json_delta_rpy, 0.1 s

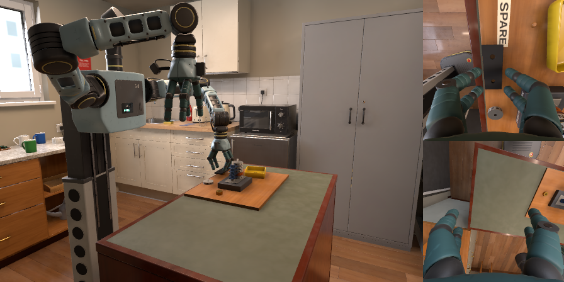R 482 -338 1200, 0 0 -100, 0 100 0, 112, tips 19 -66 131, 19 66 131, -19 66 131, -19 -66 131. L 437 204 913, 0 0 -100, 97 -24 0, 38, tips 18 26 131, 19 -27 131, -19 -27 131, -19 27 131. Base. Camera 737 -995 1253, -27 95 -18, 96 27 -1

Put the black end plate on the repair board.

{"right": {"position": {"x": -0.4, "y": 0.2, "z": 0.2}}, "left": {"position": {"x": 7.5, "y": -13.4, "z": 15.7}, "grip": 0.41}}
